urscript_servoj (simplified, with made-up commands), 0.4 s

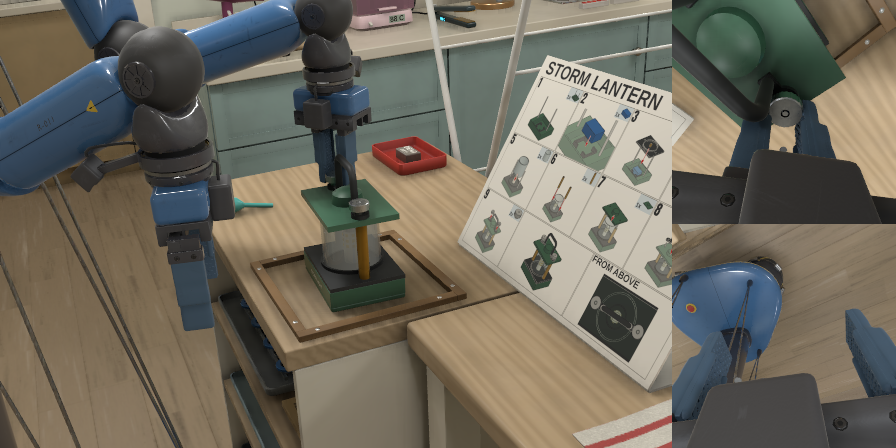R joints 27 -13 128 0 -114 -27, 312 -334 160, 1 0 -100, 0 -100 0, 94. L joints -27 17 90 0 -107 -101, 483 7 143, 0 0 -100, -79 62 0, 23. Torso joints 841. Base. Camera 404 -1068 539, 6 91 -40, 99 -10 -8
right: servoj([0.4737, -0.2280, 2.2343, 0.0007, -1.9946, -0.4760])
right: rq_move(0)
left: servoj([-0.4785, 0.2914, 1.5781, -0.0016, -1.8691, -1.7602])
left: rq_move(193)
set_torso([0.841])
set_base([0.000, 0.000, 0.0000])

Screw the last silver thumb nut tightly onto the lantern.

right: servoj([0.4741, -0.2289, 2.2352, 0.0009, -1.9943, -0.4763])
left: servoj([-0.4812, 0.2756, 1.6015, -0.0024, -1.8753, -1.1225])
left: rq_move(160)
set_base([0.000, 0.000, -0.0001])
